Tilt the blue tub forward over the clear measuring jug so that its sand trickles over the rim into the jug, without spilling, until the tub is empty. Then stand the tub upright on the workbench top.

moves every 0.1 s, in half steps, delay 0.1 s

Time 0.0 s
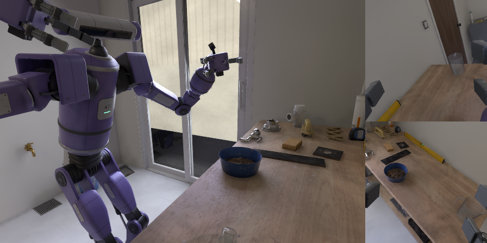C515 R444484384586550508508502400128e361523340 L544503467501507400401514500128e498562561

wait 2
R503502497 L500500500
R506502492503500500500
R510504487e509514498
R516506481506498500500e516518497
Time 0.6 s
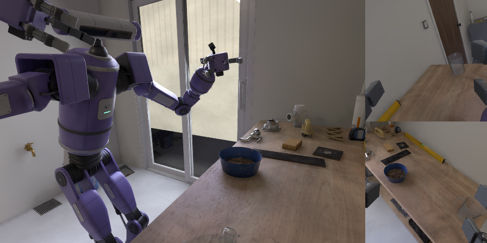C515 R445485383586550509508503400128e361523340 L544503467501507400401514500128e498562561

R522508476507498499500e519524497
R528512474507498499500e521528497
R532516473508498501500e524530498
R536520469508498501500e530532498
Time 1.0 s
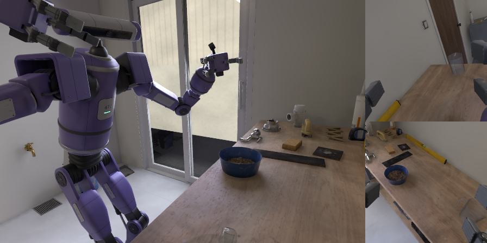C515 R450487378586549513510508401128e365528340 L544503467501507400401514500128e498562561

R544526468510496502500e537538497
R552532469510494502500e541538499
R560538472508494503500e545540501
R567546477510492505500e554542501
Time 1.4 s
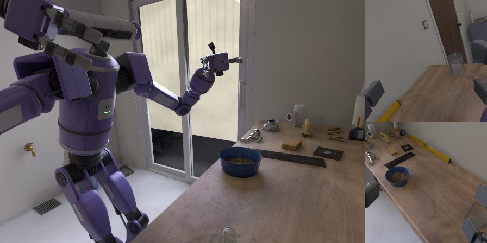C515 R462494371584550521515517402128e376538339 L544503467502507400401514499128e498562561

R574552484508490506500e561542503
R583560492507490508500e565542505
R589564503504488507500e570540508
R592572516502484509500e576540512
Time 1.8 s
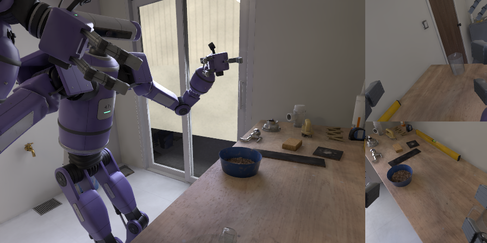C515 R477505369579553530521522405128e386545340 L544503467502507400401514499128e498562561

R597576530501482510500e581536515
R599578544498482510500e584530518
R598580559493480511500e586526521
R594580572491476511500e589522524
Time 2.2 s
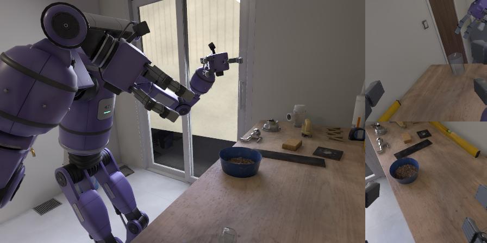C515 R499522376570559541533524409128e404553343 L544503467502507400401514499128e498562561

R590580584488474510500e589516527
R582580593485474510500e587512531
R573578601482474510500e585506535
R563576604478472508500e582502538
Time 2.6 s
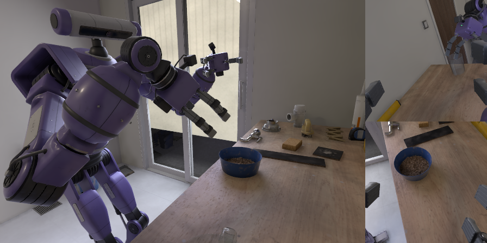C515 R518540396555569547549519415128e423556349 L544503467502507400401514500128e498562561

R554574603477472507500e579498537
R544572604475472505500e574494537
R535568599475472505500
R528562592474472504500
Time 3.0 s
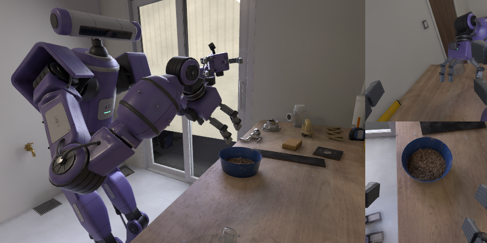C515 R529556418541580544566508425128e441556357 L544503467502507400401514500128e498562561

R521560582473474502500
R514554575474474501500e550484534
R511550565476476500500e543482529
R507544554477480498500e539484527
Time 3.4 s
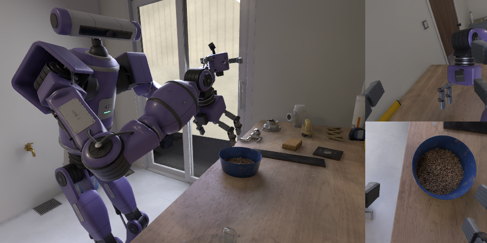C515 R533570438530589533581494442128e457552368 L544503467502507400401514500128e498562561

R504540544480482498500e533488527
R503530537483484499500e528490523
R501524528486488499500e523490520
R500520521489490499500e517492514
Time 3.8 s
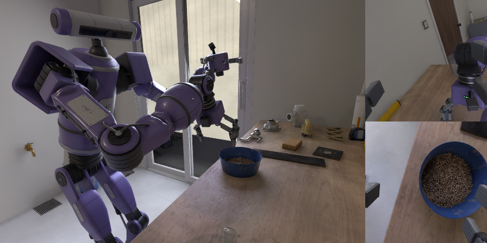C515 R534577446528593525587487452128e462550372 L544503467501507400401514500128e498562561

R502512514492494499500
R501508507496496501500
R500502503500498500500
hold
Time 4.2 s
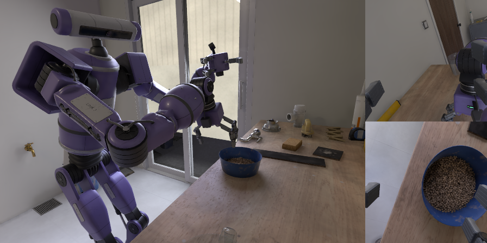C515 R534580448527594521589484457128e465549375 L544503467501507400401514500128e498562561

hold
hold
R501506502500500500460
R505514503500500500460
